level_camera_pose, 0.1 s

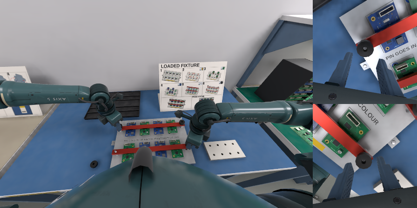R 151 451 204, 0 100 0, 46 0 89, 40. L -202 450 285, 0 100 0, 80 0 -60, 42. Base. Camera 538, 0 72 70, 100 0 0
R538613301500600500546500589040 L449613321500600500580500440042 B500500500

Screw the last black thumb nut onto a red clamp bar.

L446612314500600500597500474042
